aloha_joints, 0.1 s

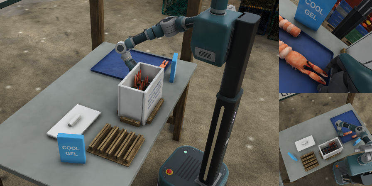R joints 67 1 -103 38 106 -95 -149, 500 -4 25, 0 1 -100, -100 -10 0, 21, tips 15 22 124, 15 72 125, 6 43 74, -10 40 66, -21 39 60. Torso joints 732. Base. Camera -420 1316 1063, 45 -68 -58, -81 -58 4
[1.167, 0.021, -1.801, 0.669, 1.853, -1.653, -2.601, 0.22, 0.015, 0.022, 0.124, 0.015, 0.072, 0.125, 0.006, 0.043, 0.074, -0.010, 0.040, 0.066, -0.021, 0.039, 0.060, 0.732, 0.000, 0.000, 0.000]

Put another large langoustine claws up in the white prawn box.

[1.167, 0.022, -1.801, 0.670, 1.853, -1.653, -2.601, 0.04, 0.015, 0.028, 0.123, 0.015, 0.066, 0.124, 0.007, 0.043, 0.073, -0.010, 0.040, 0.065, -0.021, 0.039, 0.059, 0.732, 0.000, 0.000, 0.000]
